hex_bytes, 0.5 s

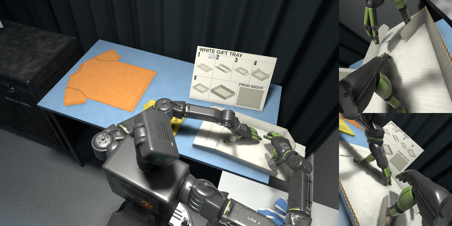R 490 1026 621, -4 93 36, -11 -37 92, 96, tips 15 -11 123, 21 106 124, 4 106 125, -12 107 122, -28 105 102. L 384 1098 695, 0 100 1, -100 0 -2, 96, tips 16 38 104, 22 -133 105, 1 -151 105, -13 -131 104, -31 -125 83. Base. Camera 1892, 1 78 63, 100 -1 0

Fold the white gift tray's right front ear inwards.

8117FC8087FD7FE7F80057FA82380C800800800800800800800800800800800800800800800800800800000800800800800800800800800800800800800800800800800800800
